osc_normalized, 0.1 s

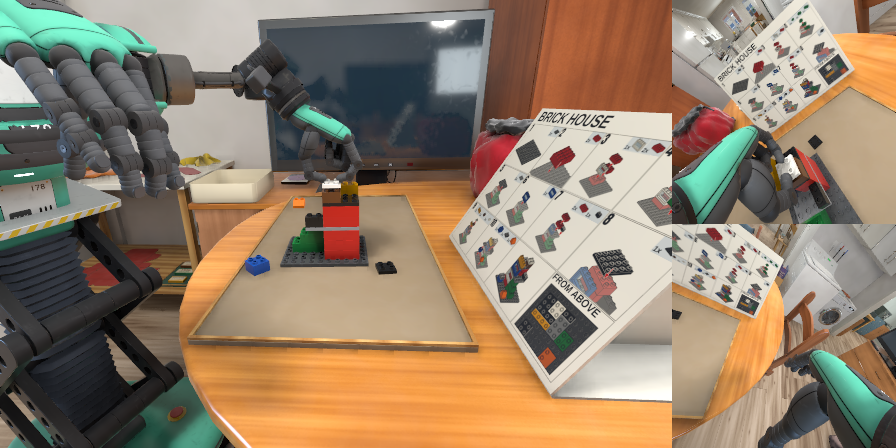R 498 -117 239, 0 0 -100, 100 -1 0, 96, tips 15 -12 123, 21 106 124, 4 107 126, -13 107 122, -28 104 102. L 527 229 152, 2 1 -100, -93 -36 -2, 8, tips 18 -30 107, 18 -62 108, 7 -45 63, -10 -43 56, -22 -42 51. Base. Camera 778 -288 287, -40 85 -34, 91 42 -3

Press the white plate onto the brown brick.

[0.000, 0.000, 0.000, 0.000, 0.000, 0.000, -1.00, 0.000, 0.000, 0.000, 0.000, 0.000, 0.000, 0.000, 0.000, 0.000, 0.000, 0.000, 0.000, 0.000, 0.000, 0.000, -0.001, -0.004, -0.004, 0.001, 0.001, -0.014, 1.00, 0.000, 0.000, 0.000, 0.000, 0.000, 0.000, 0.000, 0.000, 0.000, 0.000, 0.000, 0.000, 0.000, 0.000, 0.000, 0.000, 0.000, 0.000]
